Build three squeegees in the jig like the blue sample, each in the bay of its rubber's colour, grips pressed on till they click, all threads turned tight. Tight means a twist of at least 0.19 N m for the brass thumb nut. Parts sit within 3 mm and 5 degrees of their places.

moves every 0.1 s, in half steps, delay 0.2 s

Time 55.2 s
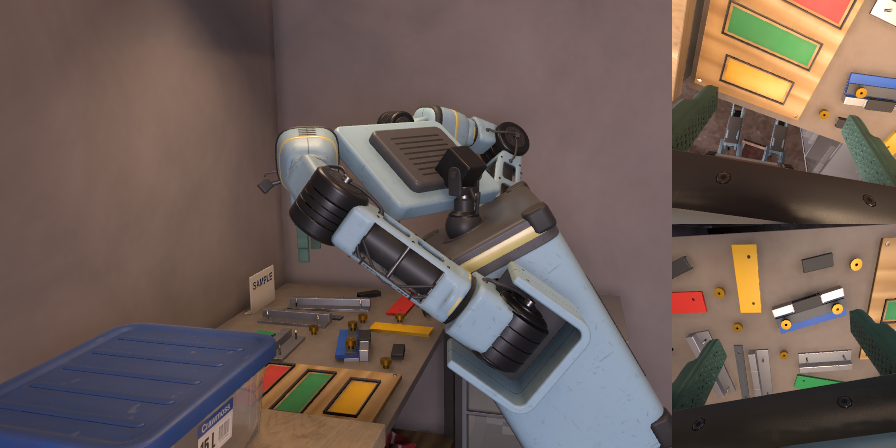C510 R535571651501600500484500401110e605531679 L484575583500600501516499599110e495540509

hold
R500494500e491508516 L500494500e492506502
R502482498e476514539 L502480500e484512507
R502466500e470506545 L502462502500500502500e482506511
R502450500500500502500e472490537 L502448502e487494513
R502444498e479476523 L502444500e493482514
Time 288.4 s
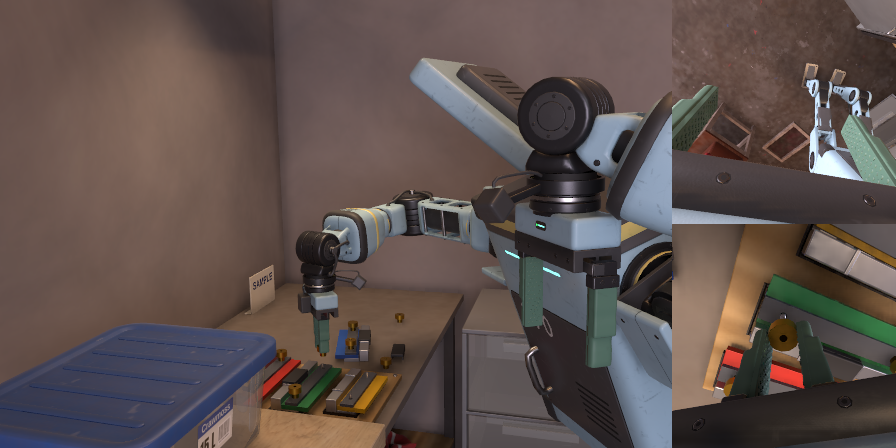C510 R488629591500600500529500404023e544567645 L552560407500600500479500598110e608541369

R498520502
R500514500
R500512500
R500512500
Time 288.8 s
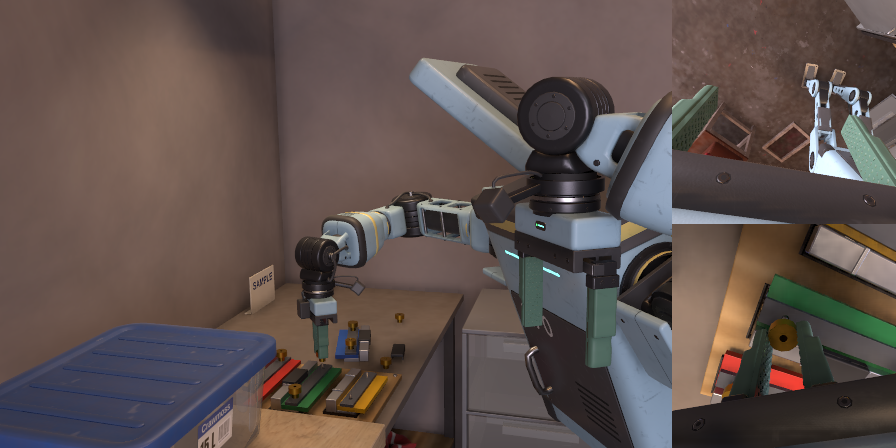C510 R488633592500600500529500404023e543567645 L552560407500600500479500598110e608541369

R500512500
R500514502
R500508502
hold
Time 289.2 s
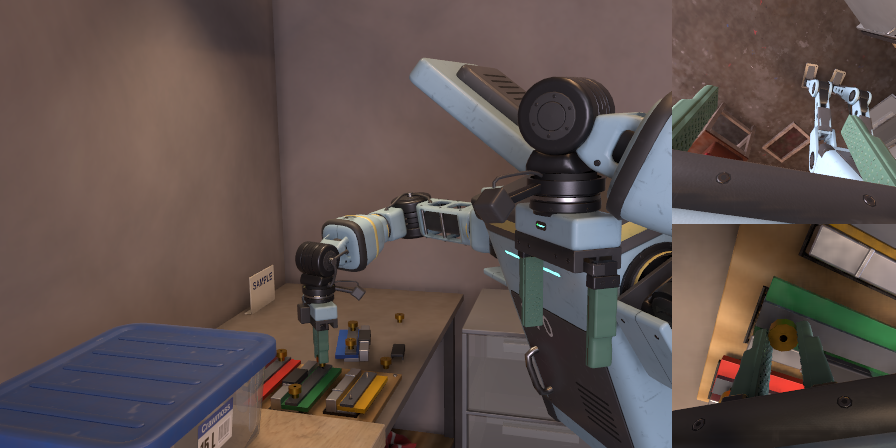C510 R488636591500600500529500404023e543568645 L552560407500600500479500598110e608541369

hold
R500502500500548500504
R500502500500598500500
R500502500500616500500
R500502500500620500500
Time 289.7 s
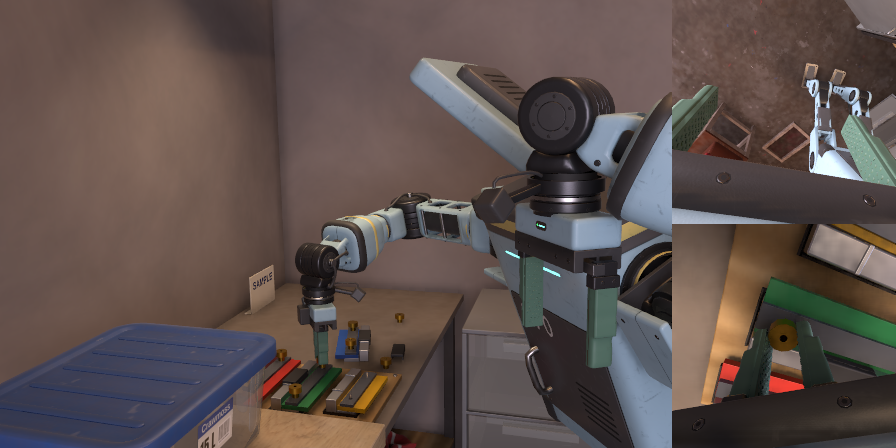C510 R488636592500600500506500400023e543568645 L552560407500600500479500598110e608541369

R500502500500620500500
R500502498500620500500e496496498
R500502498500622500500
R500502498500620500500
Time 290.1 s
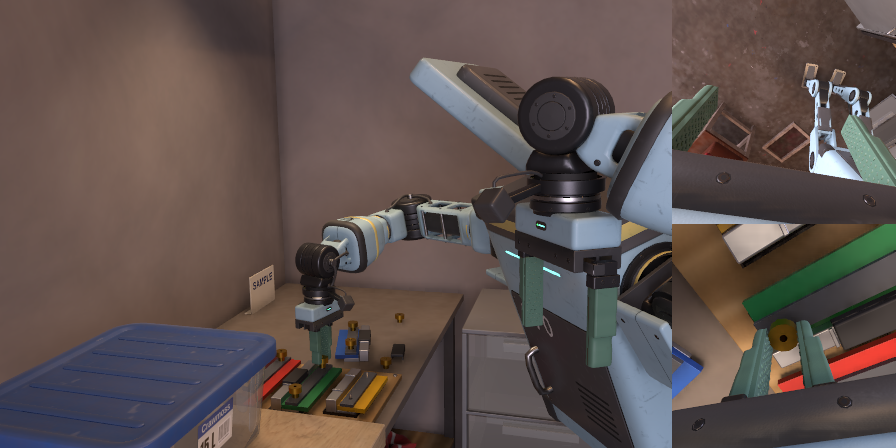C510 R488636592500600500428500431023e543568645 L552560407500600500479500598110e608541369

R500502498500618500500
R498502498500620500500
R498502498500620500500
R498502498502620500500e496496498
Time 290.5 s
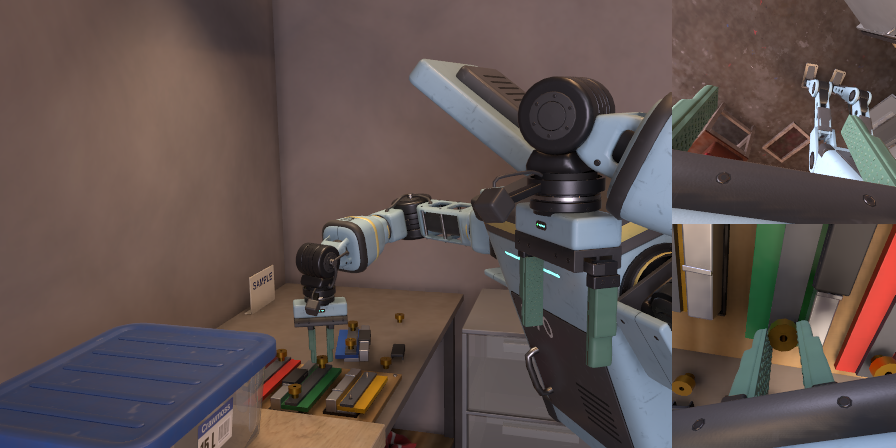C510 R488636592500600500401500512023e544569645 L552560407500600500479500598110e608541369

R496502498500620500500
R496502500500620502500
R496502500502620502500
R496502500500620502500
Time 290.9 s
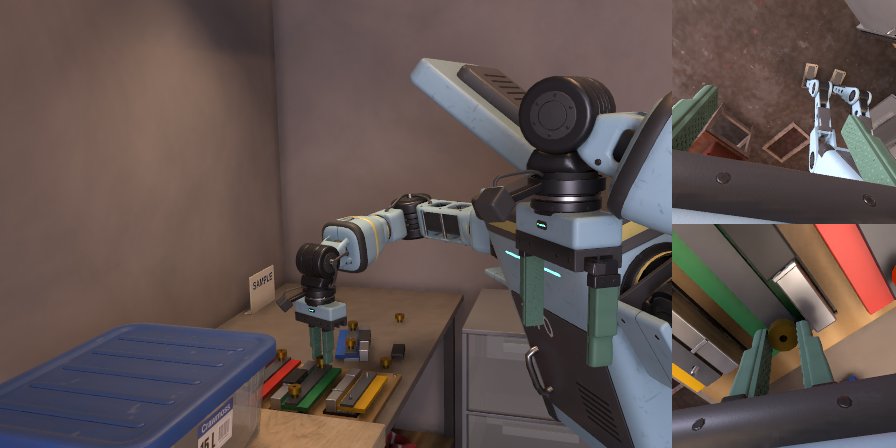C510 R488636592501600500446500584023e543569645 L552560407500600500479500598110e608541369

R494502500500620502500
R494502502502618502500e496496498
R494502502502620502500
R496502504502622500500
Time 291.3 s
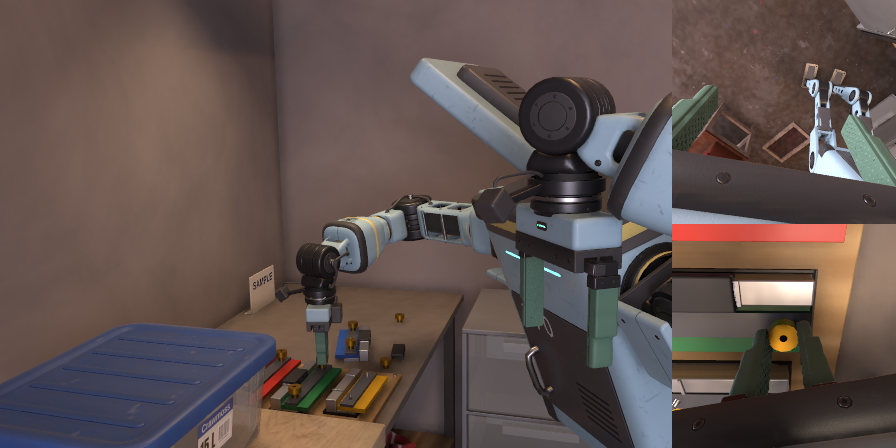C510 R488636591501600500530500595023e543569645 L552560407500600500479500598110e608541369

R496502504502620500500
R496502504502620500500
R496502504502620500500
R498502504502612500500e502496502
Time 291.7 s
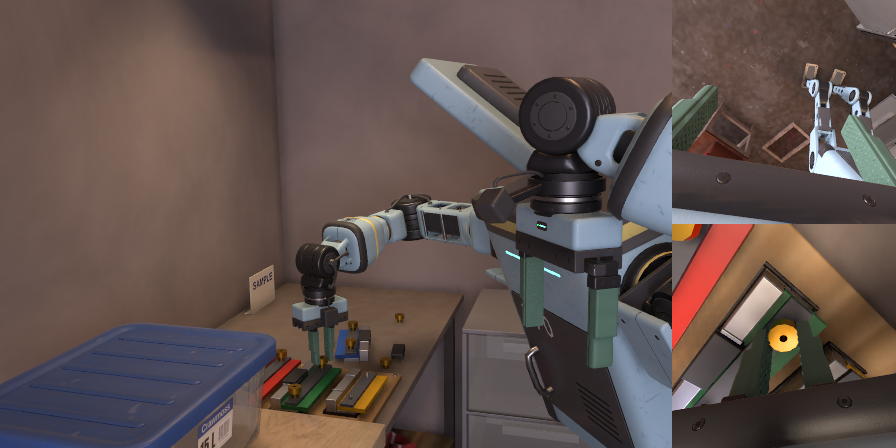C510 R488636591501600500593500538023e543569645 L552560407500600500479500598110e608541369

R498502504502572500500
hold
R498502504500506500500
hold
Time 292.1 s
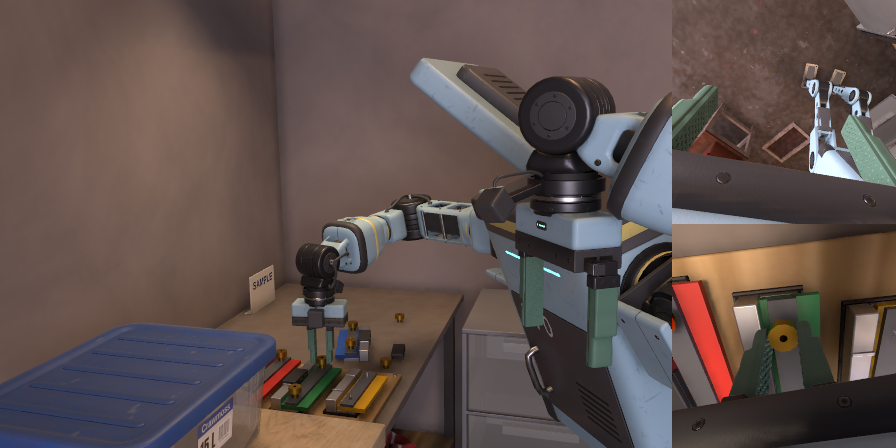C510 R488636591500600500597500475023e543569645 L552560407500600500479500598110e608541369

hold
R500502504500500500510
hold
hold
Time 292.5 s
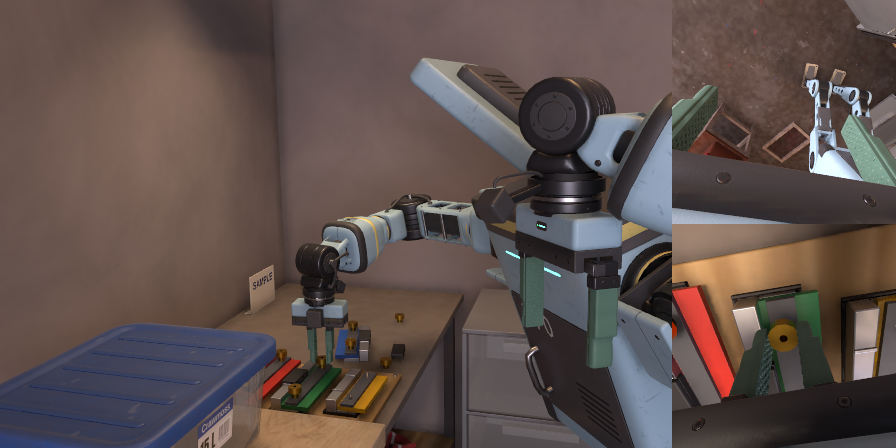C510 R488636591500600500596500474024e543569645 L552560407500600500479500598110e608541369

hold
R500498500500492500500
R500498500500454500500
R500496500500410500500
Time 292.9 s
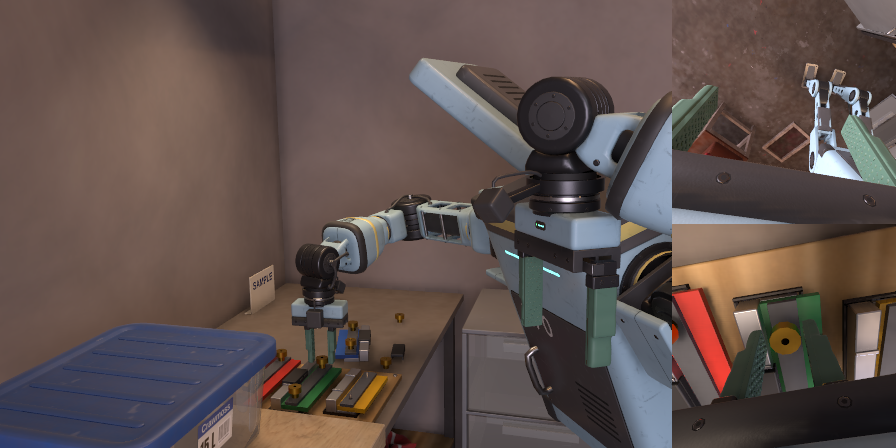C510 R488636592500600500597500474033e544569645 L552560407500600500479500598110e608541369

R500498500500390500500
R500500500500386500500
R498500500500386500500e498494500
R500500500500386500500
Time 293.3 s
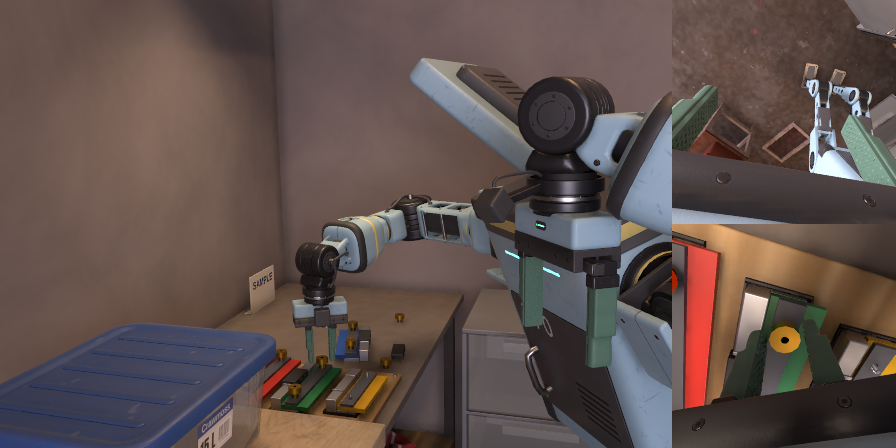C510 R488636592500600500593500538033e544569645 L552560407500600500479500598110e608541369

R500498500500386500500
R500500500500386500500
R500500500500384500500
R500500500500386500500
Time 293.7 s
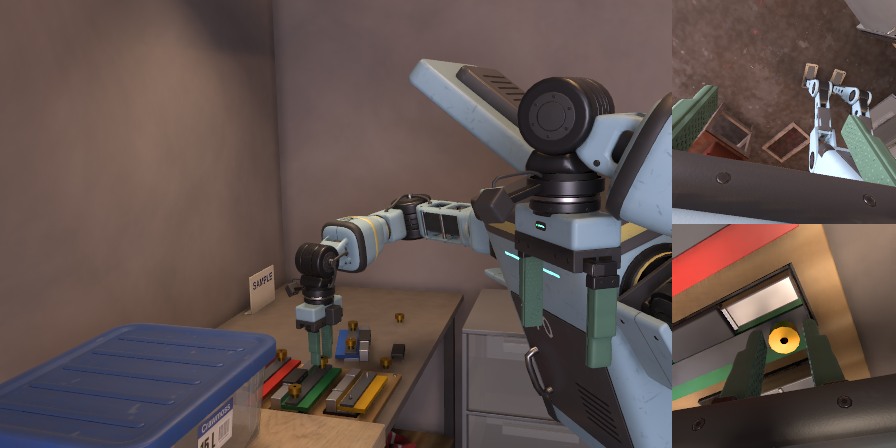C510 R488635592500600500534500594033e543569645 L552560407500600500479500598110e608541369

R500500500500386500500e500494500
R500502500500386500500
R498500498498386500500
R500500500500386500500
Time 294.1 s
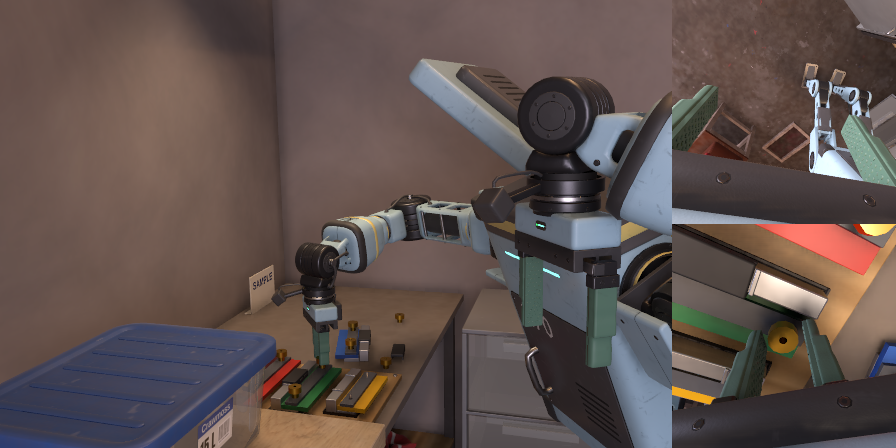C510 R488635592500600501452499588033e543568645 L552560407500600500479500598110e608541369

R500500500500384500500
R500500500500386500500
R500500500500388500500e502494502
R500500500500386500500
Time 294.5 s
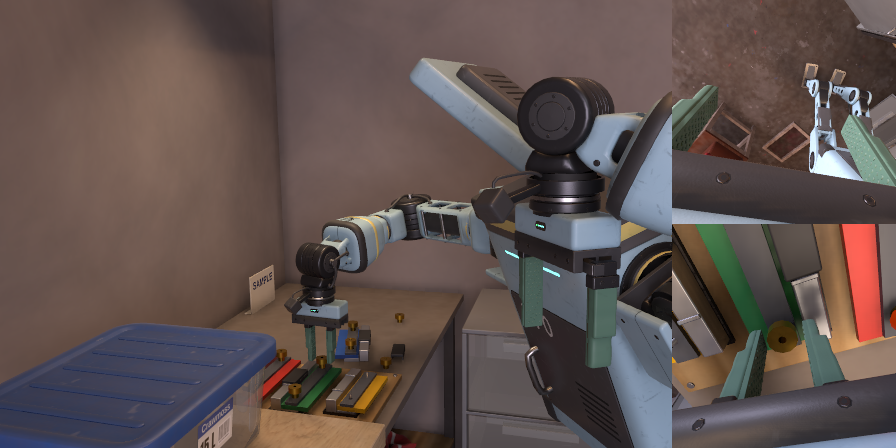C510 R488636592500600500402500521033e543569645 L552560407500600500479500598110e608541369

R500498500500386500500
R502500500500388498500
R500500500500386498500
R498500500500384500500
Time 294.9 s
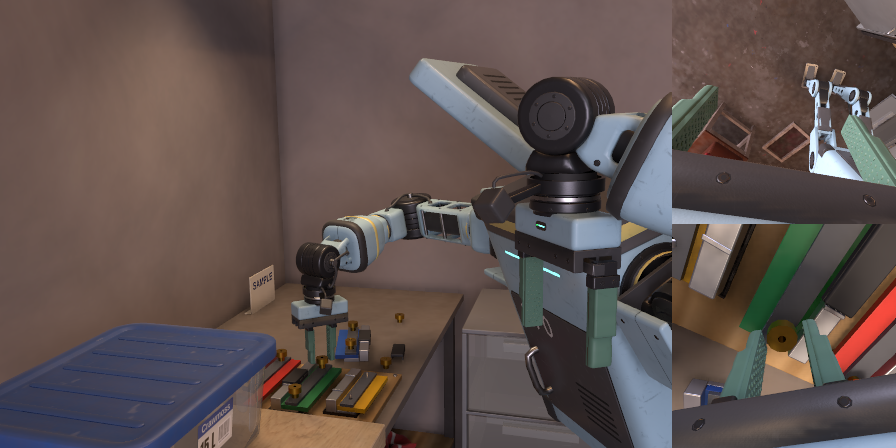C510 R488635591499600500413500450033e543568645 L552560407500600500479500598110e608541369

R500502500500386500500e502494502
R500500500500386500500
R500500500500388500500
R500502500500394500500
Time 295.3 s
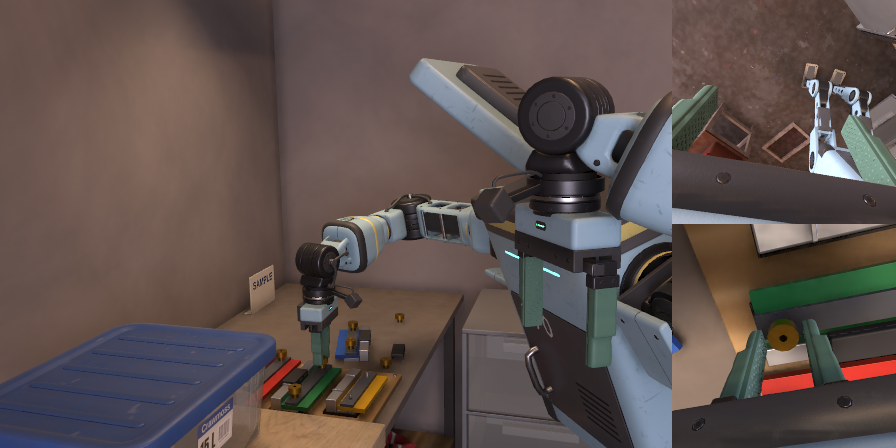C510 R488636592500600500490500400033e543568645 L552560407500600500479500598110e608541369

R500502500500432500500
R500500500500474500484
hold
hold
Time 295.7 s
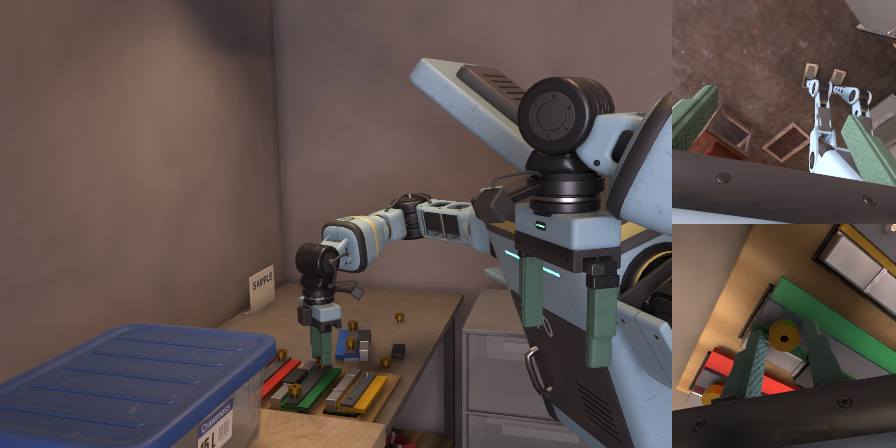C510 R488636591500600500550500413033e543568645 L552560407500600500479500598110e608541369

hold
R500500502500510500500
R500500502500548500500
R500500502500590500500
